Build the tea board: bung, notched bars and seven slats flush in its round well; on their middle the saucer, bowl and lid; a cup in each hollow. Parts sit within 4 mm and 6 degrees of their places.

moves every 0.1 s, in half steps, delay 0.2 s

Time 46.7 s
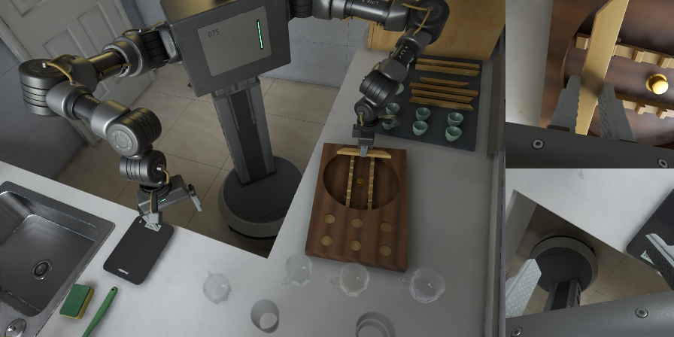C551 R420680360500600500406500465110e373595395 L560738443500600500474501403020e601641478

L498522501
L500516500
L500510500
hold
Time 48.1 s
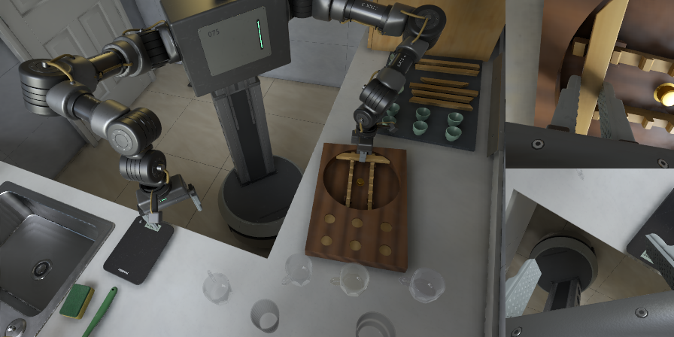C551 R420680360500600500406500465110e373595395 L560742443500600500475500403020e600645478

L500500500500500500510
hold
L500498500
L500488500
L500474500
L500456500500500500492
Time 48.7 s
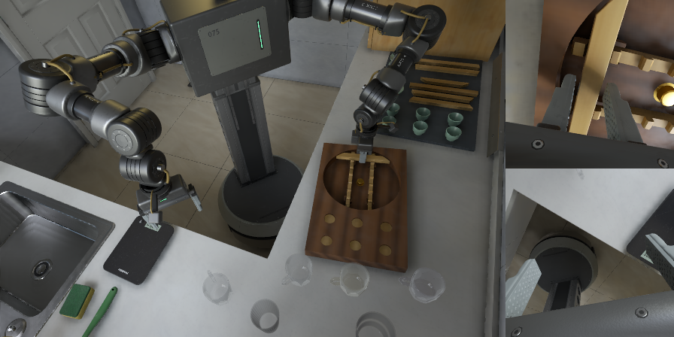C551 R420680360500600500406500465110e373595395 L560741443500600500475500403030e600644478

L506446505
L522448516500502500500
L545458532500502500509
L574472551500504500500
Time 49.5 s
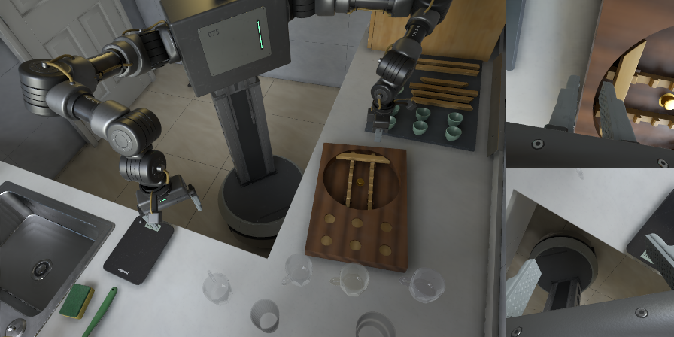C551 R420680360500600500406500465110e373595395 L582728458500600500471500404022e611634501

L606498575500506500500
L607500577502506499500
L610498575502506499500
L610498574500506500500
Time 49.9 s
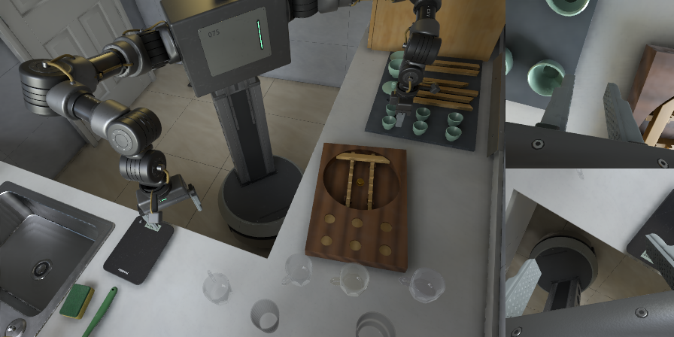C551 R420680360500600500406500465110e373595395 L601727471500600500467500406032e614633525

L608498574499506498500
L608496574499506498500
L605496573499506498500
L603498571500506500500
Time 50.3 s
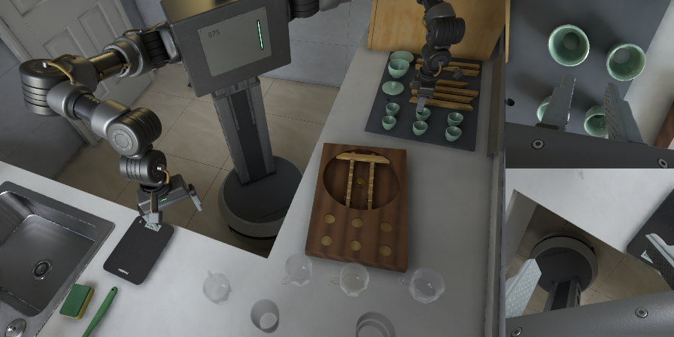C551 R420680360500600500406500465110e373595395 L625727488500600500463500407032e613633541

L594498564
L579498554501504498500
L561498542501504498500
L540500528
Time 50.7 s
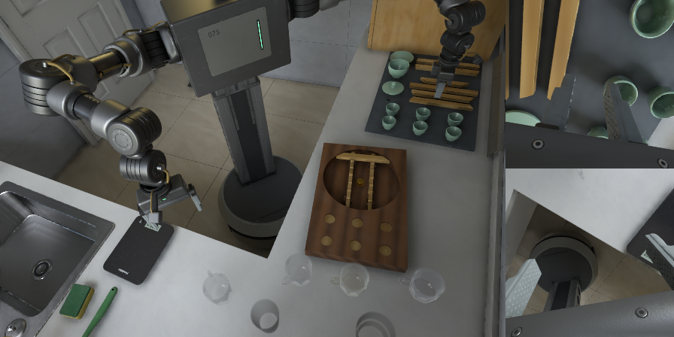C551 R420680360500600500406500465110e373595395 L642726500500600500461500408032e612634547

L526500517
hold
hold
hold
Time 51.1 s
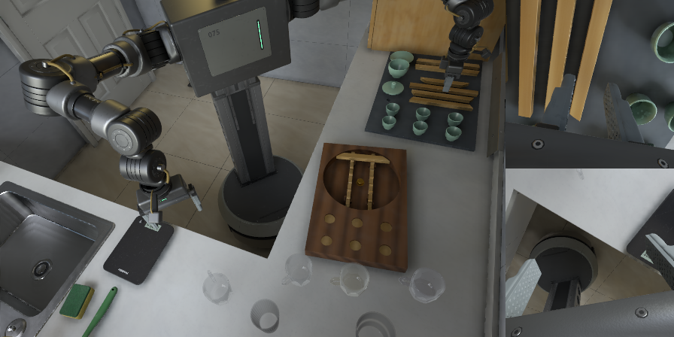C551 R420680360500600500406500465110e373595395 L648726504500600500459500409032e612634547

L500500500
L500512500
L500528500
L500552500
L500568500e507508473
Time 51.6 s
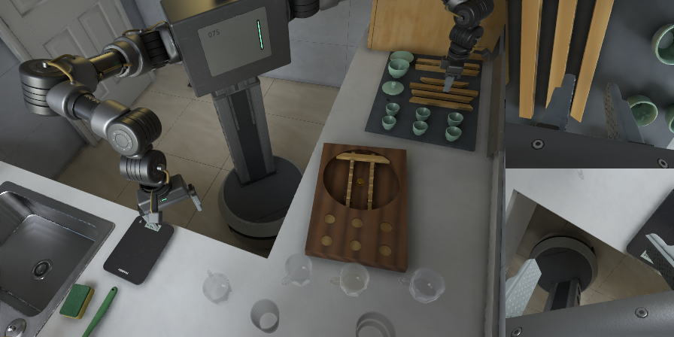C551 R420680360500600500406500465110e373595395 L648728504500600500459500409032e612634546

L500572500
L499560498
L499544502
L500528500
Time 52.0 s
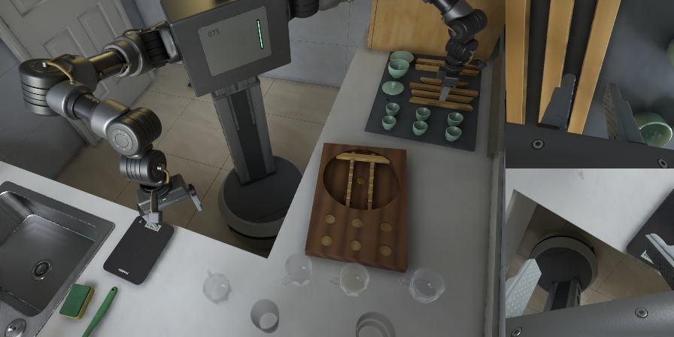C551 R420680360500600500406500465110e373594395 L648743504500600500459500409032e613637540

L500514500
hold
hold
L500498500500500500485
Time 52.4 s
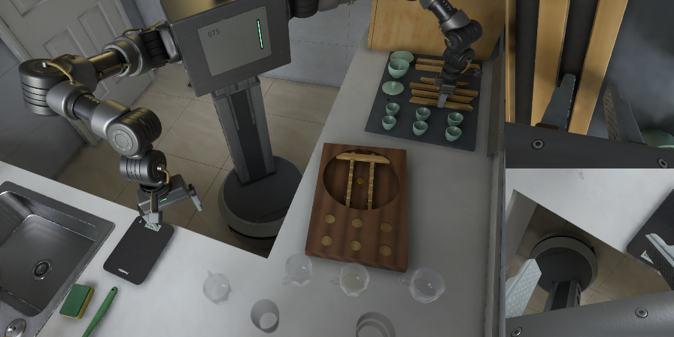C551 R420680360500600500406500465110e373594395 L648746504500600500459500409032e613638538

hold
hold
hold
hold
hold
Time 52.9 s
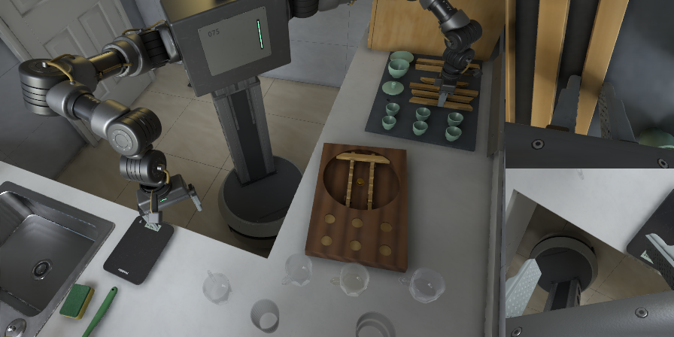C551 R420680360500600500406500465110e373594395 L648746504500600500459500409020e613638538

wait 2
L500486500
L500470500
L496454499
L488446493
L463452474
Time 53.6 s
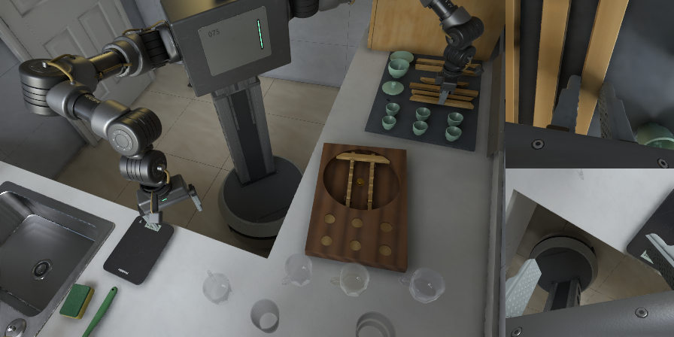C551 R420680360500600500406500465110e373594395 L648741504500600500459500409020e613636541

L437462450500498500500
L412476430500496500500
L399486422501494502500
L392492418501494502500
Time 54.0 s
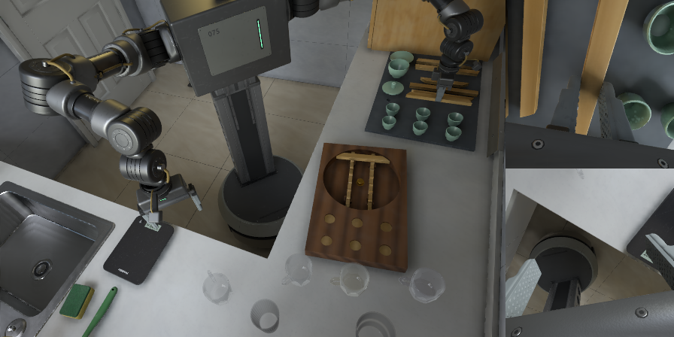C551 R420680360500600500406500465110e373594395 L636733495501600500461500408020e612634543

L390494418501494502500e509496439
L389496416500494500500e507492427
L389494416498494501500
L392494418501494502500
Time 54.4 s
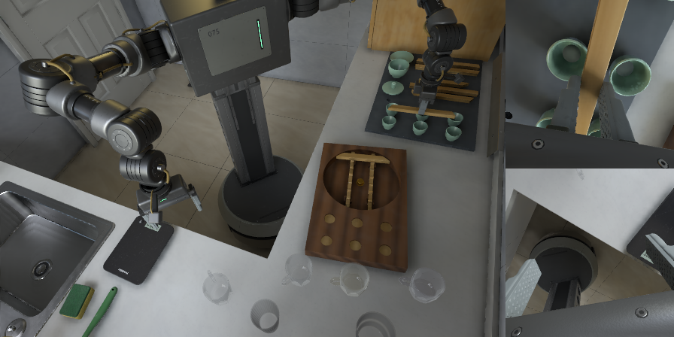C551 R420680360500600500406500465110e373595395 L614732478501600500465500406020e614634531

L392494418501494502500
L392496418500494500500
L389496416498494501500
L392494418500494500500
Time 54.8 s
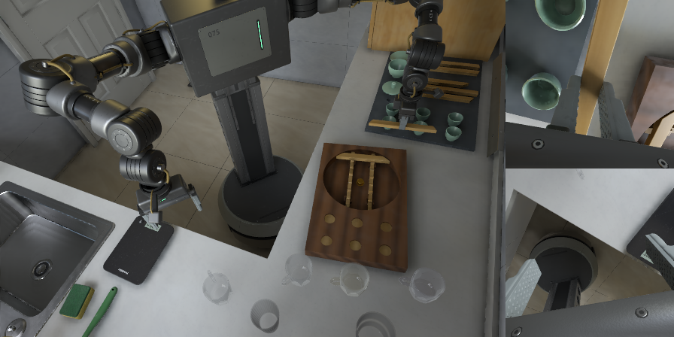C551 R420680360500600500406500465110e373595395 L593731461501600500469500405020e613635511

L392496420501494502500e461502378
L395500421e454500382
L403506427500496500500
L421516440500496500500
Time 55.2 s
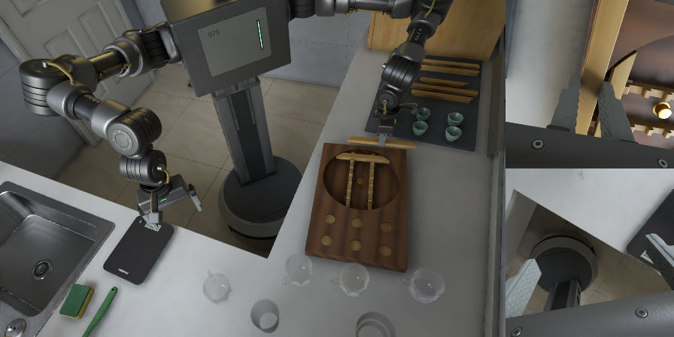C551 R420680360500600500406500465110e373595395 L571730445500600500472500404020e606636486

L443526457498496501500
L470534478
L489538493
L498534501
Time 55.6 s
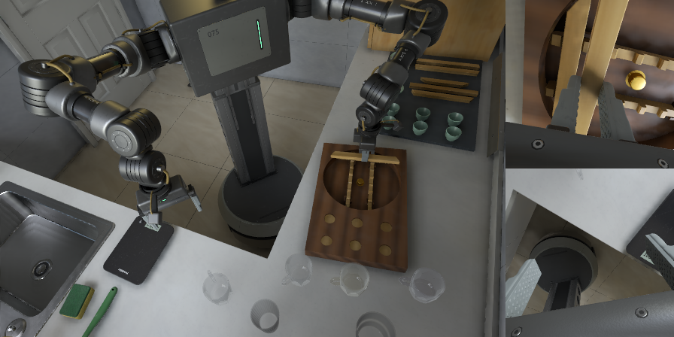C551 R420680360500600500406500465110e373594395 L558735435500600500474500403020e598640473

L500528500500500500500
L500522500
L500518500
hold
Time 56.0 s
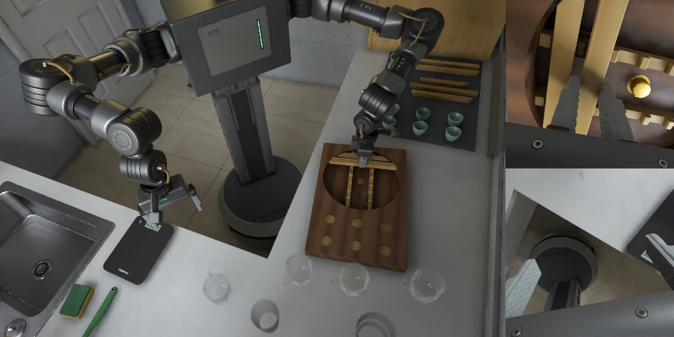C551 R420680360500600500406500465110e373594395 L558741435500600500475500403021e597644472

hold
hold
hold
L500500500
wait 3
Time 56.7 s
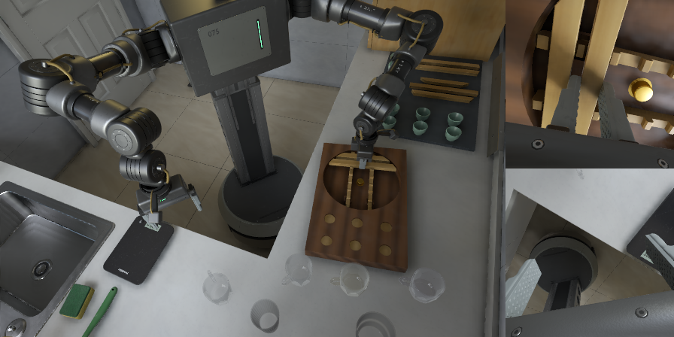C551 R420680360500600500406500465110e373595395 L558742435500600500475500403020e597645472

hold
hold
hold
hold
L500500500500500500510
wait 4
L501500502500500500492
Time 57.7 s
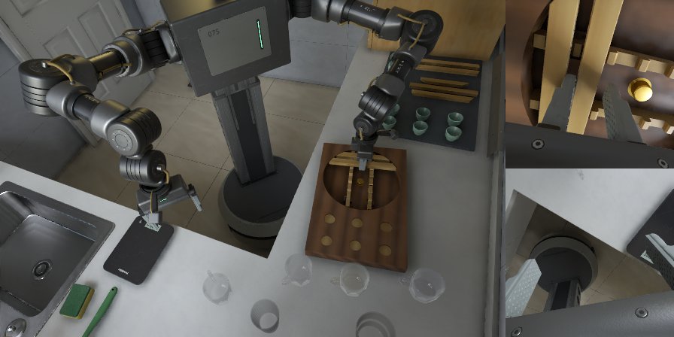C551 R420680360500600500406500465110e373594395 L558742435500600500475500403030e597645472

L501496502
L501486502
L500472500
L500454500
L506442505
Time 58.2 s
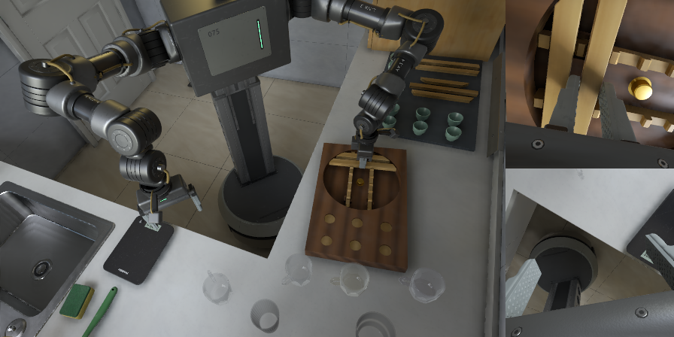C551 R420680360500600500406500465110e373594395 L558740435500600500475500403022e597643473

L525446526
L547460553500502500509
L572476579500504500500
L587486595500504500500
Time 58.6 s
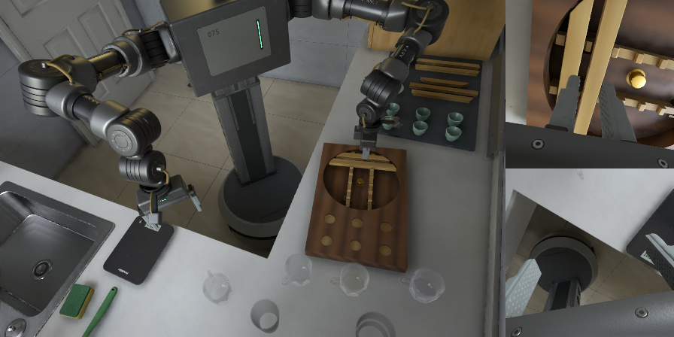C551 R420680360500600500406500465110e373594395 L563730440500600500474500403022e602637479

L596494605500504500500e551486635
L596496605e539488638
L591498602500504500500e529488639
L591500602502504499500
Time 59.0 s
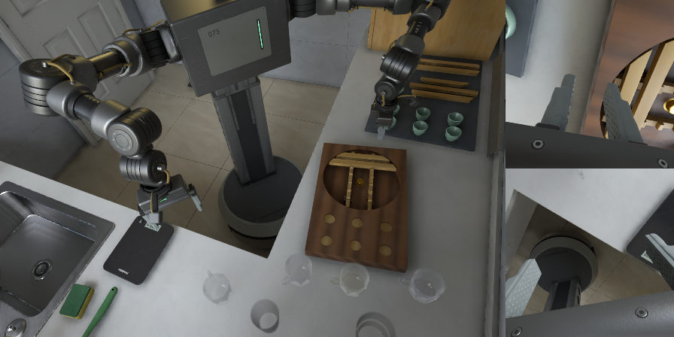C551 R420680360500600500406500465110e373594395 L581728460500600499472499404031e612634506

L594500603502504499500
L596496603500504500500
L596498605
L594498603500504500500
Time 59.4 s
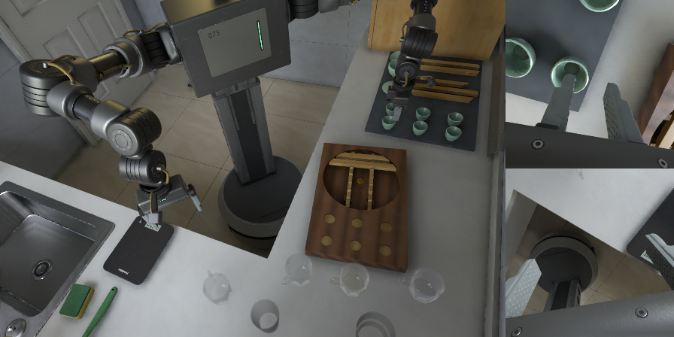C551 R420680360500600500406500465110e373595396 L600727481500600500469500405031e614634534

L591500602
L594498603501504498500
L593498602501504498500
L593498602500504500500
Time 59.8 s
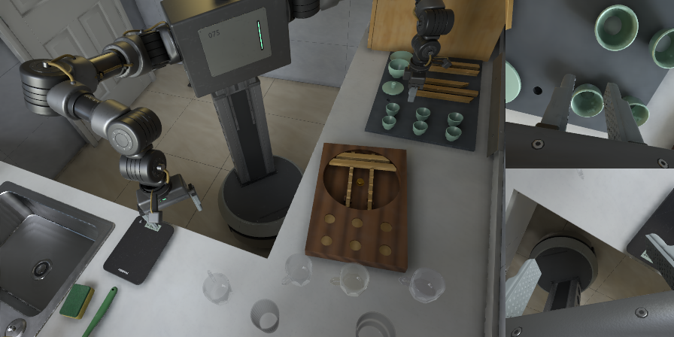C551 R420680360500600500406500465110e373595396 L619727502500600500467500406031e609634557

L593500602500504500500
L595498601
L596498603501504498500
L593498602501504498500
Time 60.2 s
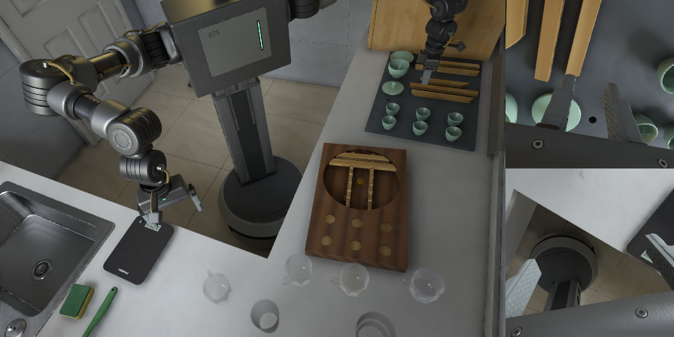C551 R420680360500600500406500465110e373595396 L637727523499600500464500407031e604633567

L594500603502506499500
L593500600
L592500598500504500500
L585500589
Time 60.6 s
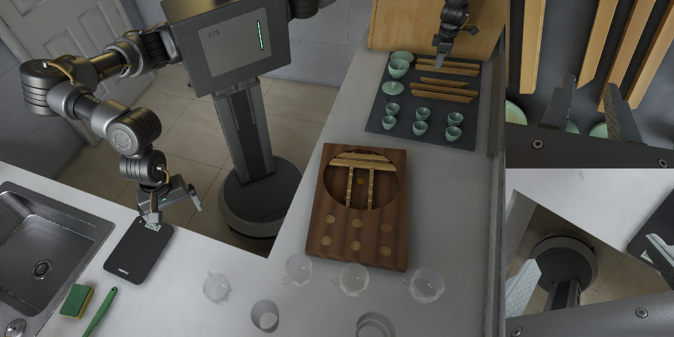C551 R420680360500600500406500465110e373595396 L658727547499600500462500408031e605633566

L573500576501504498500
L560500559e523532418
L541500540e513530440
L525496522e506522465
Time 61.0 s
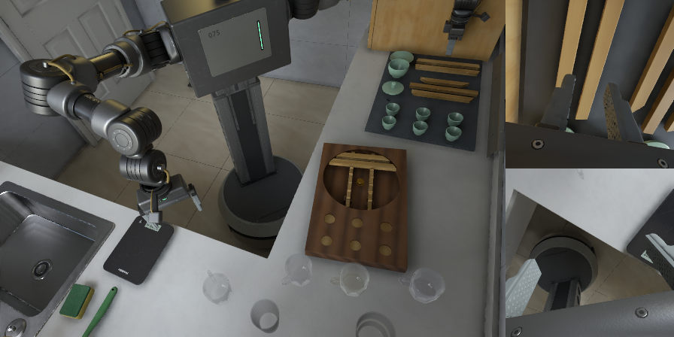C551 R420680360500600500406500465110e373595395 L671727561500600500460499408031e610637551

L509500510e502516485
hold
hold
L499502498
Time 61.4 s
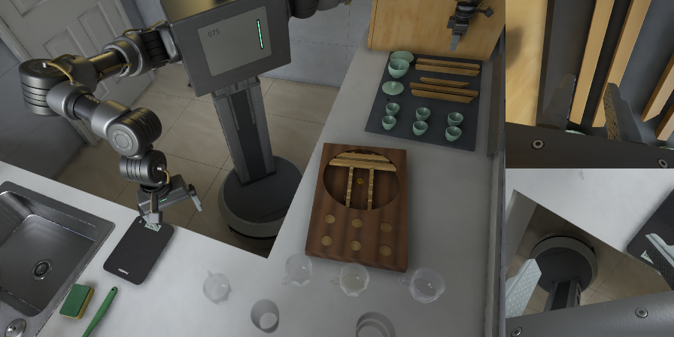C551 R420680360500600500406500465110e373595395 L674726564500600500460500408031e611641546

hold
L500508500
L500520500
L502542499500502500500
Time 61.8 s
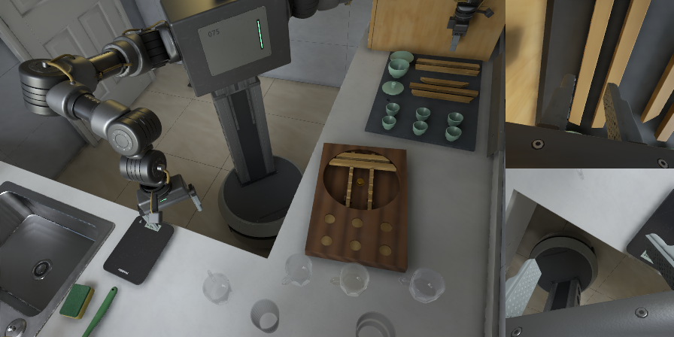C551 R420680360500600500406500465110e373594395 L674727564500600500460500408031e611641546

L504564499
L501574498
L499568498
L500552500
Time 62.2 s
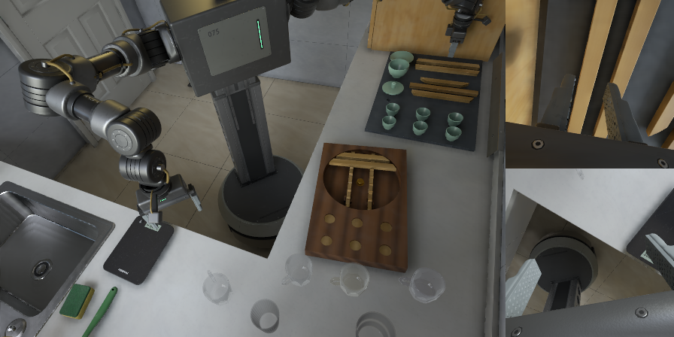C551 R420680360500600500406500465110e373594395 L674740563500600500459500409031e610646546

L501536502
L500520500
hold
L500502500
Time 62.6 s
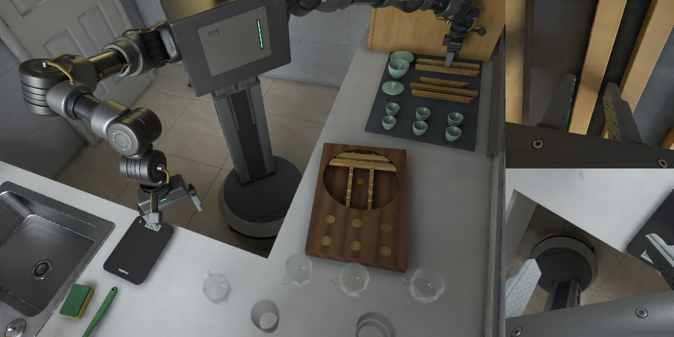C551 R420680360500600500406500465110e373594395 L674746564500600500459500409031e609654546

L501500502500500500485
hold
hold
hold
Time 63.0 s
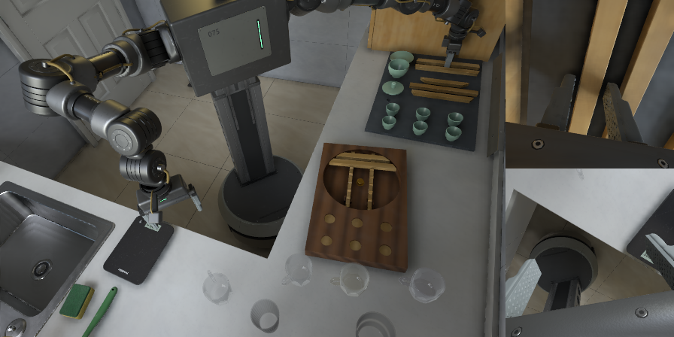C551 R420680360500600500406500465110e373594395 L674746564500600500459500409021e609655546

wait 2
L499486498
L499468498
L499444498
L494430495
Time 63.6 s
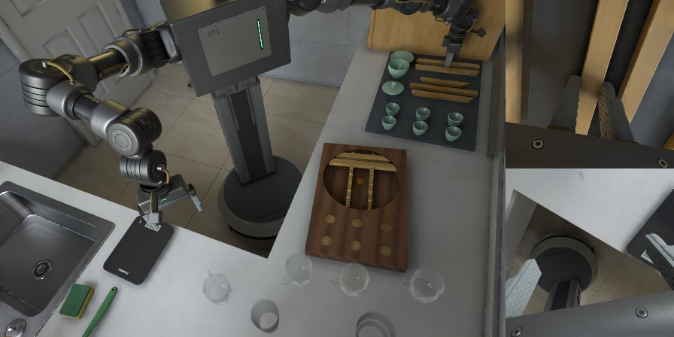C551 R420680360500600500406500465110e373594395 L675745563500600500459500409020e610651546

L479428477499498498500
L458434458500496500500
L437448437499498504500
L424464421e476460580
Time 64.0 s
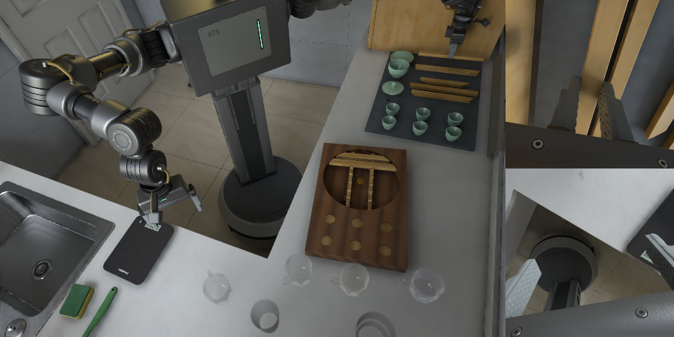C551 R420680360500600500406500465110e373594395 L673732561502600500460501408020e610637552

L419480410501498502500
L414488403
L410496394500496500500
L409500392498496501500
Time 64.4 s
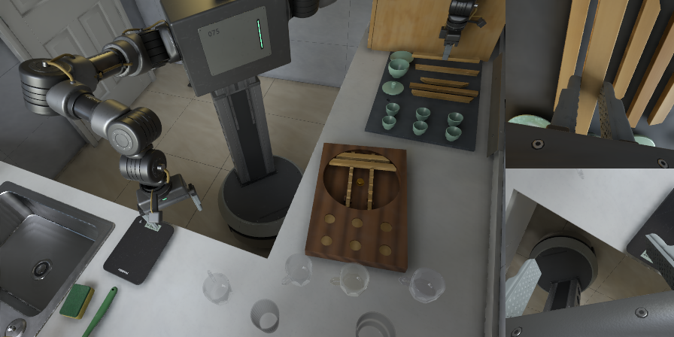C551 R420680360500600500406500465110e373594395 L658726545500600500461501408020e605631566

L410500394498496501500
L410500395498496501500
L408500394499496502500
L406500397501496502500
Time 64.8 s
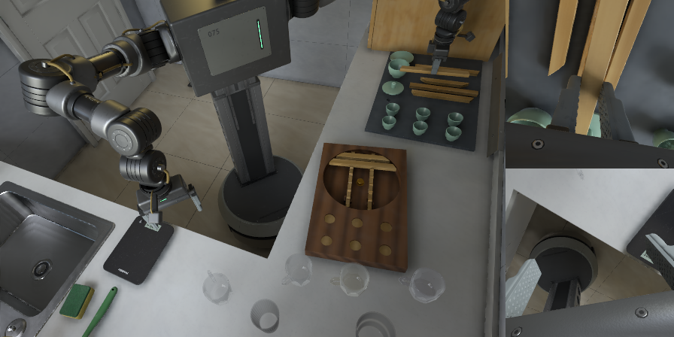C551 R420680360500600500406500465110e373594395 L640726524501600500463500407020e605631566

L408500396501496502500
L408500394500496500500
L408500396
L408500396498496501500e524510405
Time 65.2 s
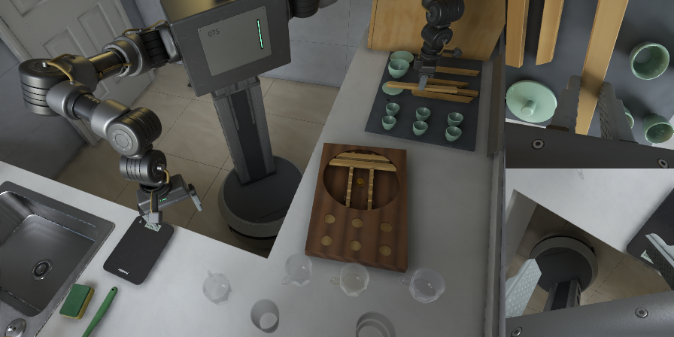C551 R420680360500600500406500465110e373594395 L621726503500600500466500406020e610633554

L409500398e520506394
L411498397501496502500e515504383
L411500399501496502500e507510377
L408500396e498510369
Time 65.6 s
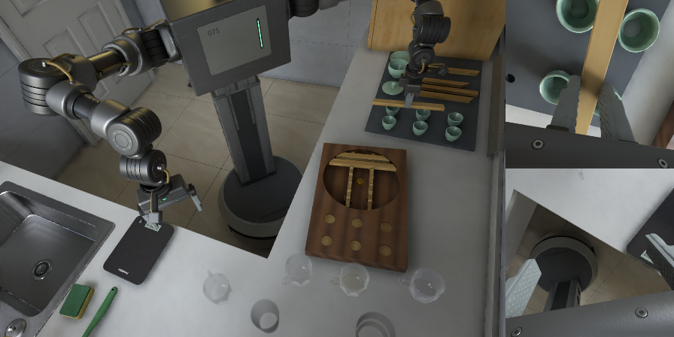C551 R420680360500600500406500465110e373594395 L601726479501600500468500405020e614634533

L406500397500496500500e489494359
L408498396500496500500e478484356
L411498399500496500500e467486362
L409500398e454490361
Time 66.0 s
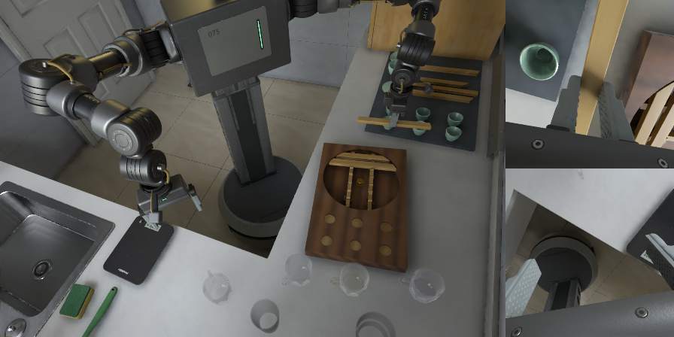C551 R420680360500600500406500465110e373595395 L583726458500600500471500404020e612634505

Re499502498 L411506399500496500500e443488367
L414510403e437496375
L422524415498496501500e438516398
L441542434e448528426
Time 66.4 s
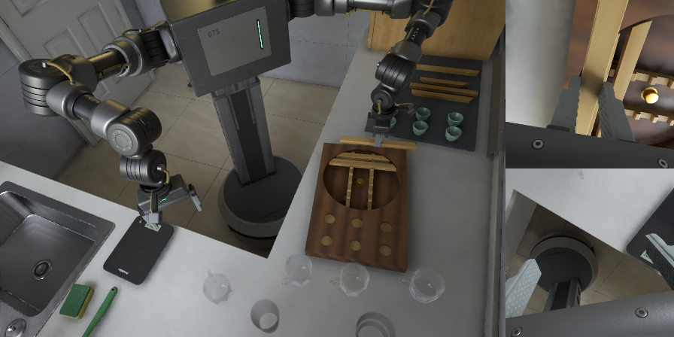C551 R420680360500600500406500465110e372595395 L567726440500600501473501404020e601632477

L465550458e463532453
L487552483e478534475
L496542495e492532494
L501532502e499532504
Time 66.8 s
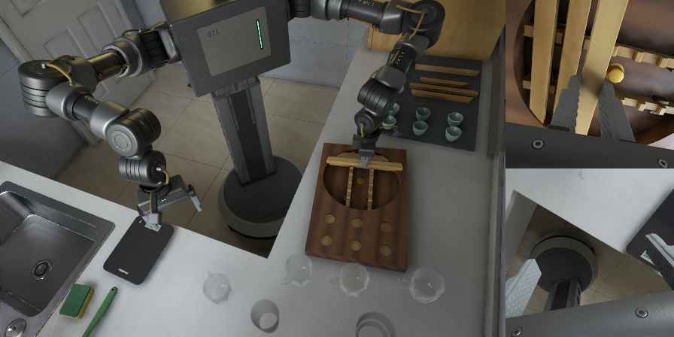C551 R420680360500600500406500465110e372595395 L556735427500600500474500403020e593638466

L500524500e499528504
L501520502
L500516500
hold
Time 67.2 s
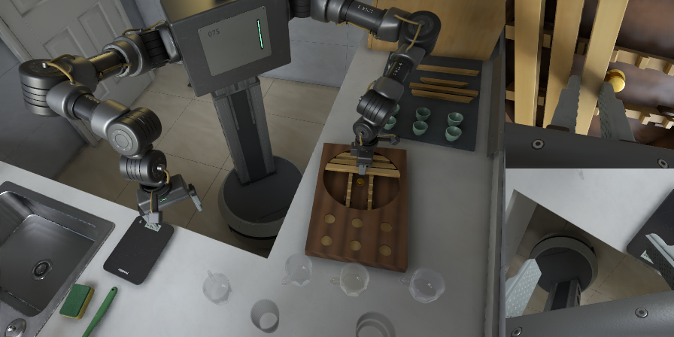C551 R420680360500600500406500465110e372595395 L556741427500600500474500403021e593643466

hold
L500502500500500500510
hold
hold
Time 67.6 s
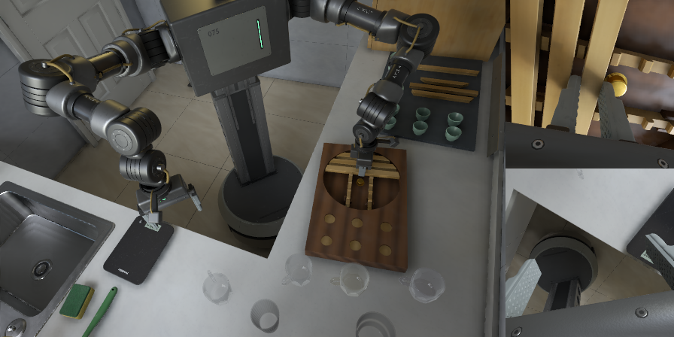C551 R420680360500600500406500465110e372595395 L556743427500600500474500403029e592644466

hold
hold
L501500502500500500492
hold
L501488502
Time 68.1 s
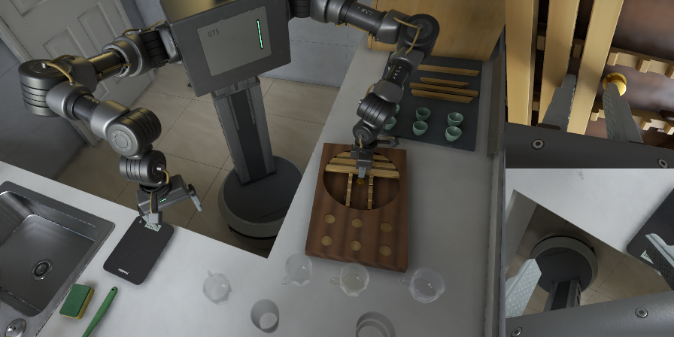C551 R420680360500600500406500465110e372595395 L556743427500600500474500403030e592644466

L500472500
L500454500
L503444503
L520444519
